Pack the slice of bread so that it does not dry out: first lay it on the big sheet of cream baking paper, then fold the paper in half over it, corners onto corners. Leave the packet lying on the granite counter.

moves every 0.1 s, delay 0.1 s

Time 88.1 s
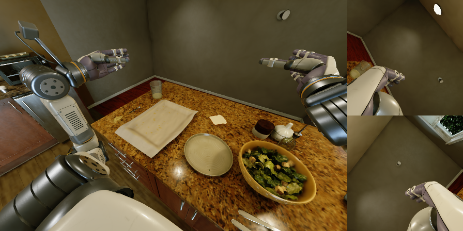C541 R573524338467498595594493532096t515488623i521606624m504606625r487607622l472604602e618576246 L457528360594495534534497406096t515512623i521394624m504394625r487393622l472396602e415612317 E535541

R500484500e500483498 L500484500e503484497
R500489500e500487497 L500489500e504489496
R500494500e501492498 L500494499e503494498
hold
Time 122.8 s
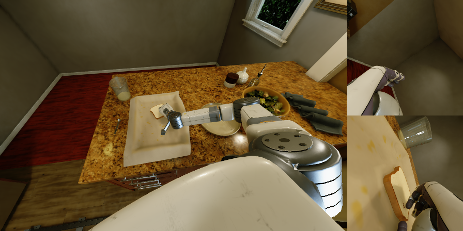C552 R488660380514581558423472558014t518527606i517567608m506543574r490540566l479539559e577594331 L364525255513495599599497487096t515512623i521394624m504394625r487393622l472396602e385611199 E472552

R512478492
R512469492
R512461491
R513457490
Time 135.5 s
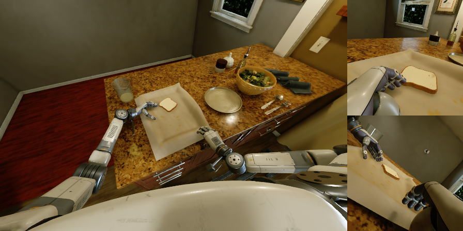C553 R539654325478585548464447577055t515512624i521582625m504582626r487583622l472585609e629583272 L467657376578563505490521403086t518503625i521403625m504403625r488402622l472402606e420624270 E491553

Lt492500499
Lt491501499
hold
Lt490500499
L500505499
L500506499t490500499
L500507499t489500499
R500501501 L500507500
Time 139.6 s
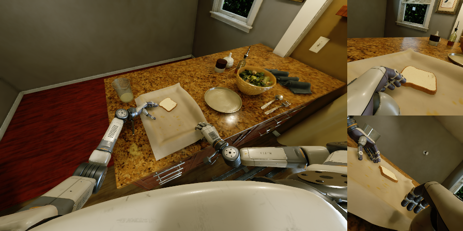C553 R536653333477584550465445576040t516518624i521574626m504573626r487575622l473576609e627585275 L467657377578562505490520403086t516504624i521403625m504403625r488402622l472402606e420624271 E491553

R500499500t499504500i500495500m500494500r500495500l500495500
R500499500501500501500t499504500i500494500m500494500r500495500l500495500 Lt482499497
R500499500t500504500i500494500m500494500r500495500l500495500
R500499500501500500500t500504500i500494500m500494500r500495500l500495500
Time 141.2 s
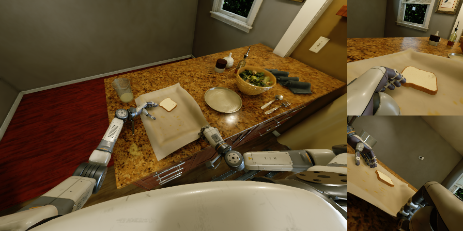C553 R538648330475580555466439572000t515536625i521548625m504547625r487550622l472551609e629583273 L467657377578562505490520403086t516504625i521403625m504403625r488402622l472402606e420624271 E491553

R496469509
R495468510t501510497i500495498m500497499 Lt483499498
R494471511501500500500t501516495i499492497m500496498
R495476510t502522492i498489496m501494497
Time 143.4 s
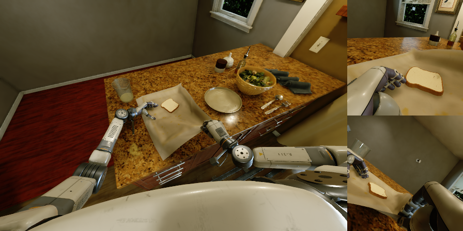C553 R538634329474578556467438571000t514539625i519549625m505547626r487547622l472549609e632575270 L467657377578562505490520403087t517504624i521403625m504403625r488402622l472402606e420624271 E491553

R499500502499500500500 Lt483499499
hold
hold
hold
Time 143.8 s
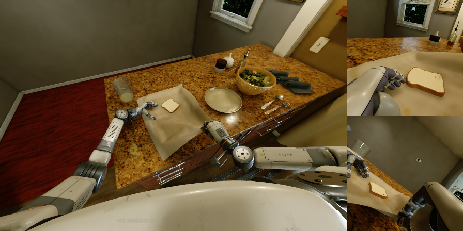C553 R538634329474579556467439572000t514539625i519549625m505547626r487547622l472549609e632575270 L467657377578562505490520403086t517504625i521403625m504403625r488402622l472402606e420624271 E491553

Lt483499497
hold
R500503501
R501511498e498503503 Lt483499498
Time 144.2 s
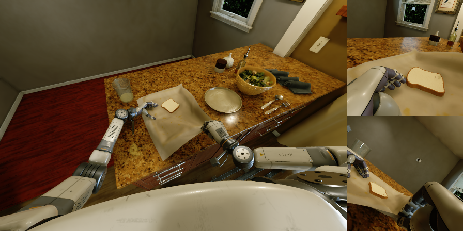C553 R538634329474579556467438571000t514539625i519549625m505547626r487547622l472549609e632575270 L467657377578562505490520403087t516504624i521403625m504403625r488402622l472402606e420624271 E491553

R502521495
R502527494
R502529493
R501527494
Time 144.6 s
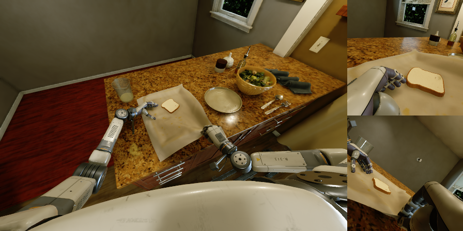C553 R539644326474579556467438571000t514539625i519549625m505547626r487547622l472549609e631579271 L467657377578562505490520403087t516504624i521403625m504403625r488402622l472402606e420624271 E491553

R501525496 L499506499
R501523498 L498496499
R500520499 L496485498
R500512499 L493477495
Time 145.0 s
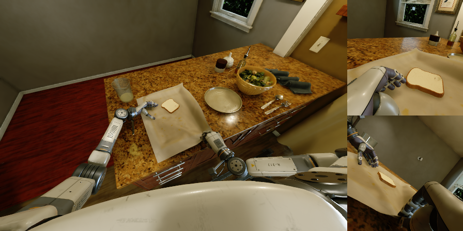C553 R539653324474579556467438572000t514539625i519549625m505547626r487547622l472549609e629584270 L466654376577563505490520403085t503503623i521403625m504403625r488402622l472402606e418624269 E491553

L493473492t503501501
L493477488t512501502
L494484487t513501502
L496492491t509500501
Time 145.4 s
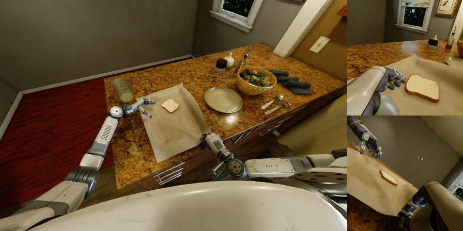C553 R540654323474579556467439572000t514539625i519549625m505547626r487547622l472549609e629585270 L464645371577563506490522403087t511504624i521403625m504403625r488402622l472402606e413625265 E491553

L498498497
hold
hold
hold
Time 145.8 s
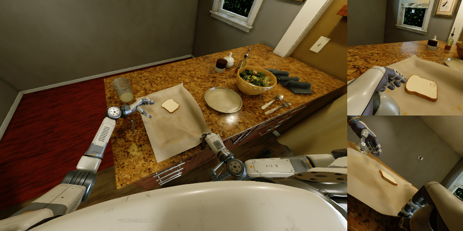C553 R540654323474579556467439572000t514539625i519549625m505547626r487547622l472549609e629585270 L463644370577563506490522403086t515504625i521403625m504403625r488402622l472402606e412625263 E491553

hold
L500500500
R500500499
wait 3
Rt503516494i501490497m500497498r500502500l499502500 L500509500
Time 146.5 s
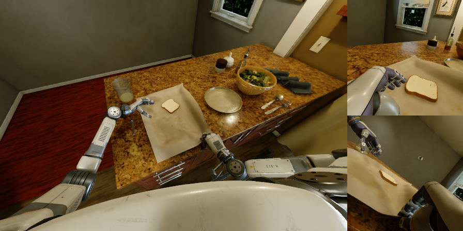C553 R540654323474579556467439572000t514539625i519549625m505547626r487547622l472549609e629585270 L463644370578563506490522403086t515504625i521403625m504403625r488402622l472402606e412625263 E491553

Rt502504498i502502500m499507500r500508500l499507501 L501519500
Rt501490500i502515502m499518500r499518500l498519501 L501521500
Rt501485500i501517501r500520500l500518500 L500518500
Rt501484500i500520500m500514500l501511499 L500516500
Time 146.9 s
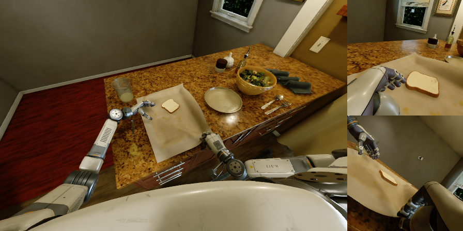C553 R540654323474579556467439572006t515536624i521556627m504559626r487559622l471561610e629585270 L463651370578563506490522403086t515504625i521403625m504403625r488402622l472402606e415626263 E491553

Rt500491500i500511499m500508500l501507499 L501515500
Rt500497500i500504499l501504499 L500514500
Rl501503500 L500513500
R501499497t500501500 L500509499
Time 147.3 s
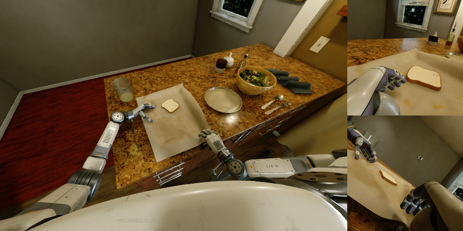C553 R540654323474579556467439572031t515523625i521569625m504569626r487569622l472571609e629585270 L463657371578563506490522403087t517504625i521403625m504403625r488402622l472402606e417626264 E491553

R503497494
R505493490 Lt494500499
R506487489499501498500 Lt492501499
R503477496496503494500 Lt491501499
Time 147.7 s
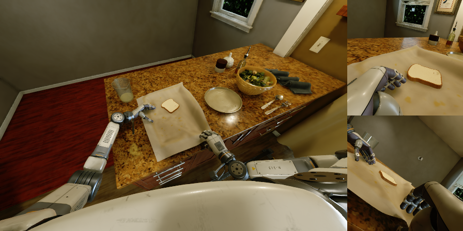C553 R541652320475579556467439572030t515524625i521569625m504570626r487569622l473572609e631582269 L463657371578563505490521403086t520503625i521403625m504403625r488402622l472402605e417626264 E491553

R497468506492504490500 Lt491501499
R492467515490505487500 L501505500t490501499
R489472522490505485500e493501522 Lt489501499
R486483531491505485500 Lt488501499l500501500
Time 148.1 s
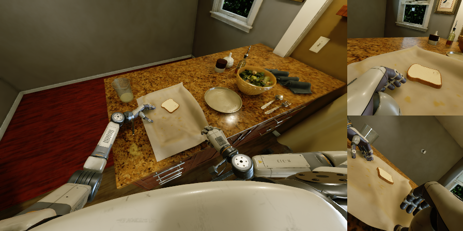C553 R540640323491587548463453580030t515524625i521569625m504570626r487569622l473572609e630578273 L463657371578563505490521403086t519503624i521403625m504403625r488402622l472402605e417626265 E491553

R484494540492505486500
R482502545493506486500 Lt487501499
R482505547494506486500 Lt486501499
R482506547495506487500e460517543 Ll500499500
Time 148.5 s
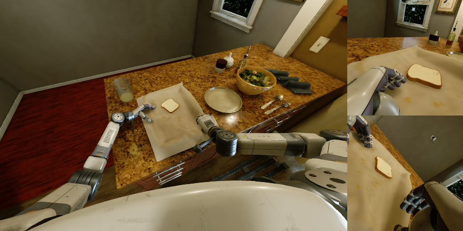C553 R534637339513592537462470587030t515524625i521569625m504570626r487570622l473572609e617589290 L463657371578563505490521403086t519504624i521403625m504403625r488402622l472403605e417626264 E491553

R482506547495505487500 Lt485500499
R481506548495505487500
R482507548495506487500 Lt484500498
R484510544496505489500
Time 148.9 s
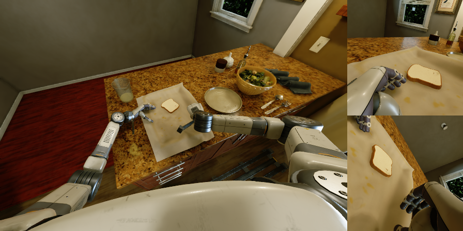C553 R527640359533590528465484592030t515524625i521569625m504570626r487570622l473572609e599593306 L463657371578563505490521403086t518504625i521403625m504403625r488402622l472401605e416626265 E491553

R487514538497503491500e466502521 Lt484500498
R492518530498502494500e475502514 Lt483500498
R496521524499501497500e482504507
R497524519e487507502 Lt482500498
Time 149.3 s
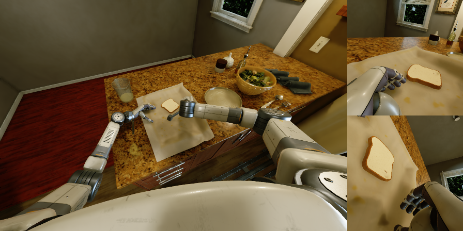C553 R523646373545587522468492594030t515524625i521569625m504570626r487570622l473572609e587594313 L463657371578562505490520403087t517504624i521403625m504403625r488402622l472401605e417626264 E491553

R499525517e490507500
R501523515 Lt482500498
R505519515 Lt482500497
R510512513
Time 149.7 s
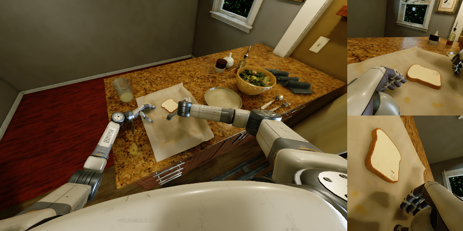C553 R523655380545586522468493594030t515524625i521569625m504570626r487570622l473572609e584597313 L463657371578562505490520403086t517504625i521403625m504403625r488402622l472401605e417626265 E491553

R515505511 Lt481500497
R518501510
R518501509
R518501509 Lt481499497
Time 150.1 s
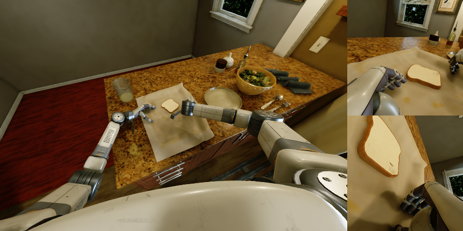C553 R530657384545586522468492594030t515524625i521569625m504570626r487570622l473572609e588596312 L463657371578562505490520403086t516504624i521403625m504403625r488402622l472401605e416626265 E491553

R517501510
R518501510
R517501510e509493499 Lt480499497
R515496508e510491500
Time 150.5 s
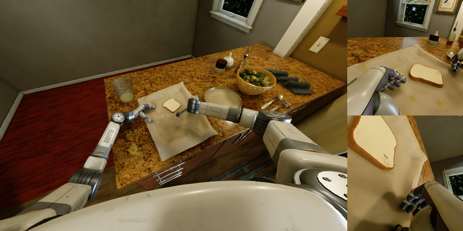C553 R538657388545586523468492594030t515524625i521569625m504570626r487570622l473572609e592594311 L464657371578562505490520403086t516504624i521403625m504403625r488402622l472401605e417626265 E491553

R511488507
R504478504
R500470502
R498469501
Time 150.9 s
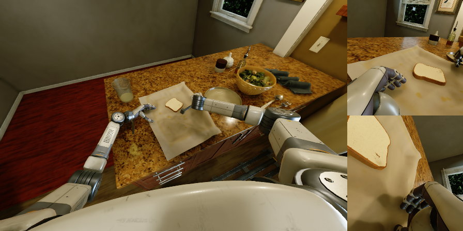C553 R541650389545586523468492594030t515524625i521569625m504570626r487570622l473572609e596590311 L463657371578562505490520403087t516504624i521403625m504403625r488402622l472401605e416626265 E491553

R498474501
R498485501
hold
hold
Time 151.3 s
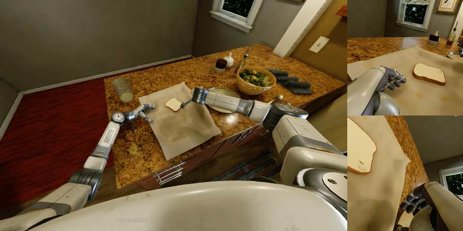C553 R541641389545586523468492594030t515524625i521569625m504570626r487570622l473572609e597587312 L464657371578562505490520403087t516504624i521403625m504403625r488402622l472401605e416626265 E491553

hold
hold
Lt481499498
R498502503
hold
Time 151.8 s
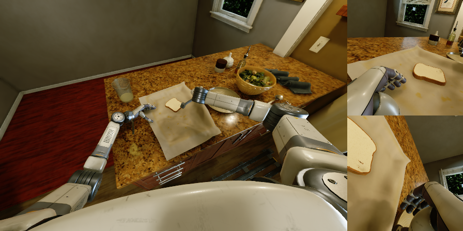C553 R541641389545586523468492594030t515524625i521569625m504570626r487570622l473572609e597587312 L464657371578562505490520403086t516504624i521403625m504403625r488402622l472401605e416626265 E491553

hold
R499501502 Lt481499497
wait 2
R499497502e499494502 L499504500t482499497e500497499
R499490502e499486502 L499496500e500489499
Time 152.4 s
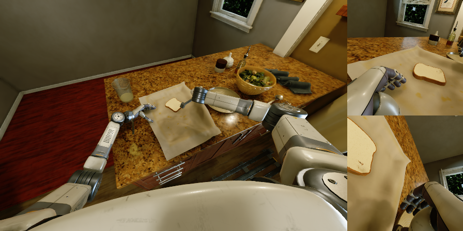C553 R541641390545586523468492594030t515524625i521569625m504570626r487570622l473572609e596587312 L464657371578562505490520403086t515504625i521403625m504403625r488402622l472401605e416626265 E491553

R499483501e500480501 L498487500e501482499
R500481500e499480500 L498483500t489500498e502480499
R500484500e499484500 L500484499t503501501e501483500
R501492499500501500500e499492500 L501492499t513501502e501491500
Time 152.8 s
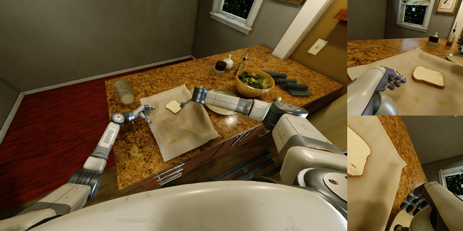C553 R541641389545586522468492594030t515524625i521569625m504570626r487570622l473572609e597586311 L463658370578563506490521403085t499503622i521403625m504403625r488402622l472401605e417625263 E491553

Lt515500502e500498500
L500500501
hold
Lt502500500
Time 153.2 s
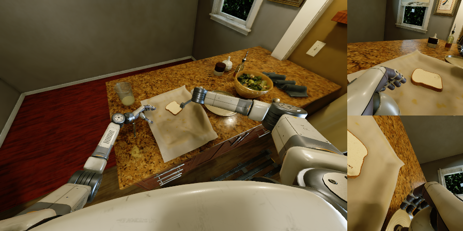C553 R541642389545586522469492595030t515524625i521569625m504570626r487570622l473572609e596587311 L463659370577563506490522403086t514503624i521403625m504403625r488402622l472401605e416626263 E491553

hold
hold
hold
hold
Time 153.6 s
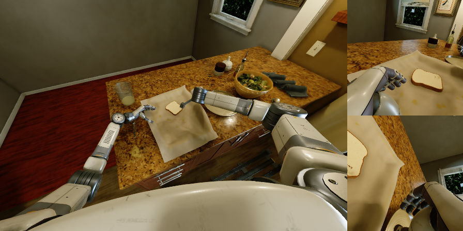C553 R541642389545586522469492595030t515524625i521569625m504570626r487570622l473572609e596587312 L463659370577563506490522403086t515503624i521403625m504403625r488402622l472401605e416626264 E491553

R499499487501498506500t500488500i500512500m500511500r500512500l500512500 L511500501
R499497473502496512500t500487500i500513500m500513500r500513500l500511500 L521500502
R501496463502496516500l500509499 L525503501
R501496461502496517500i500504500l500504499 L519507501499500501500
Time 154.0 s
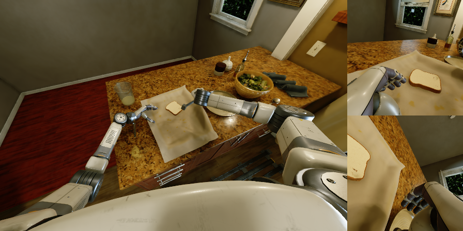C553 R540641382535590525466487593051t515514625i521580625m504580626r487580622l472582610e606587304 L469659371578563506490522403086t515503624i521403625m504403625r488402622l472401605e420627264 E491553

R499497460502496518500 L510513501
R498497459502495518500e532491468 L502516501500500500500
R498498457502495517500e530490467 L499516500
R498499454503495516500e528491465 L500515499
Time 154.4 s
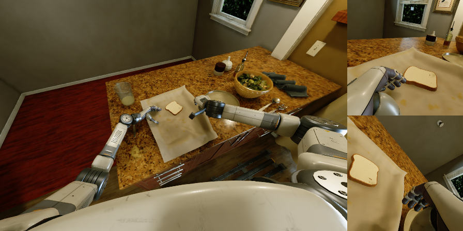C553 R539639365509595530465475590056t515512625i521582625m504583626r487582622l472584609e619584291 L473664371577563505489521403086t515503624i521403625m504403625r488402622l472401605e423627265 E491553

R498502452504495515500e523493466 L501509499
R498505453504496512500e518494470 L501506499
R497508455504496508500 Lt494501500
R496509457504497505500 Lt493502500
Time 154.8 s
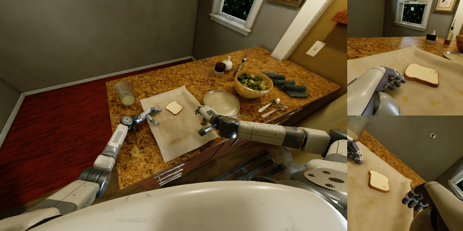C553 R537640345488593536466462586056t515512625i521582625m504583626r487582622l472584609e627582278 L472666372577563505489521403085t520502624i521403625m504403625r488402622l472401605e423627267 E491553

R495510457505497504500 Lt492502500
R496511457505498503500 Lt491501500
R496512457505498502500 Lt490502499
R496513460505498502500 Lt489502499
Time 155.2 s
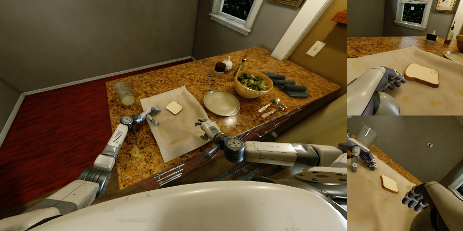C553 R535644326482589542465455582056t515512625i521582625m504583626r487582622l472584609e629584269 L472666372578563505489520403085t520503625i521403625m504403625r488402622l472401605e424627267 E491553

R497519470505498502500 Lt489502498
R498525480504499501500e495514494 Lt488502498
R498527490503499501500 Lt488502498
R498524496 Lt487502498
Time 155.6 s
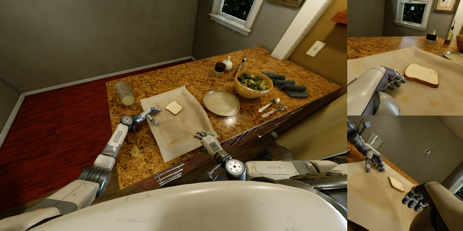C553 R533653315479585547464448578056t515512625i521582625m504583626r487582622l472584609e628590266 L473666372578563505490520403086t518503624i521403625m504403625r488402622l472401605e424627267 E491553

R499515498
R499506500500500500500 Lt486501499
R500501501 Lt486501499
Lt486501499
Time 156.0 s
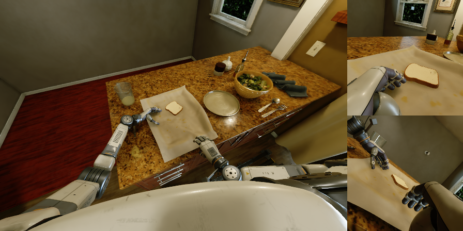C553 R533658314478585548464447577056t515512625i521582625m504583626r487582622l472584609e626593265 L473666372578563505490520403086t518504624i521403625m504403625r488402622l472401605e424627267 E491553

Lt485502498
hold
R499501502
R498508505 Lt485501498
R496514509 Lt484501498
R493511514
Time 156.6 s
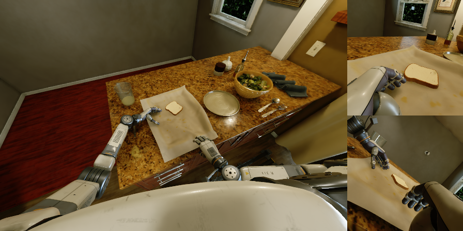C553 R533660315478585548464447577056t515512625i521582625m504583626r487582622l472584609e625595266 L473666372578563505490520403086t517504625i521403625m504403625r488402622l472401605e423627267 E491553

R490505517 Lt484501497
R489502517
R491501515 Lt484501497
R494500510
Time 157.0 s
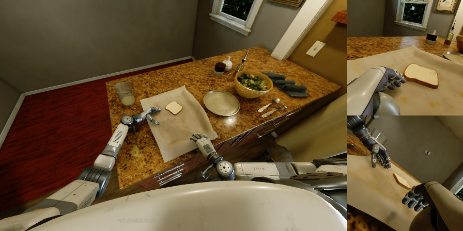C553 R529662321478585548464447577056t515512625i521582625m504583626r487582622l472584609e622599268 L473666372578563505490520402087t516504624i521403625m504403625r488402622l472401605e423627267 E491553

Lt484501498
hold
Lt483501498
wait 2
R500500501 Lt483501497
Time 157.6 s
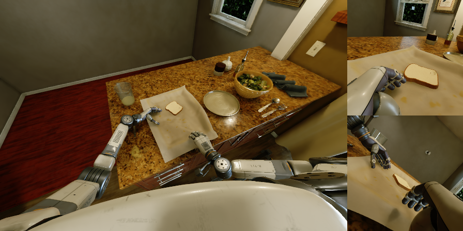C553 R528662323478585548464447577056t515512625i521582625m504583626r487582622l472584609e622599268 L473666372578563505490520402086t516504625i521403625m504403625r488402622l472401605e423627267 E491553

R500500500
hold
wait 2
R500500501t500506500i500495500m500494500r500495500l500493500
R501500500 Lt482500498
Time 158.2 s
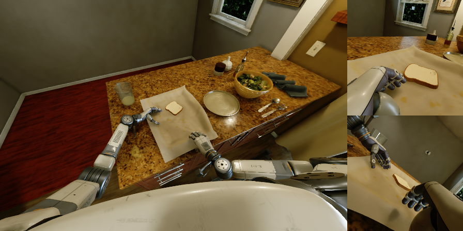C553 R528662322478585548464447577054t515513625i521581625m504581626r487581622l472583609e622599268 L473666372578563505490520402087t516504624i521403625m504403625r488402622l472401605e423627267 E491553

R501500499i500495500m500494500r500495500l500494500
R500500499501500501500t500504500i500495500m500494500r500495500l500494500
R500500499t500504500i500495500m500494500r500495500l500494500
R500501499t500504500i500495500m500494500r500495500l500494500
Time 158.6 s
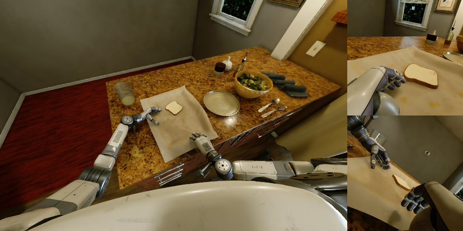C553 R528662321477584549465446576039t515519625i521574625m504573626r487574622l472574609e622598268 L473666372578563505490520402086t515504625i521403625m504403625r488402622l472401605e423627267 E491553

Rt500504500i500495500m500494500r500494500l500494500
R500500500t500505500i500495500m500494500r500494500l500495500 Lt482501496
R501500499t500505500i500495500m500494500r500494500l500495500
R501500499t500505500i500495500m500494500r500494500l500495500 Lt483501497
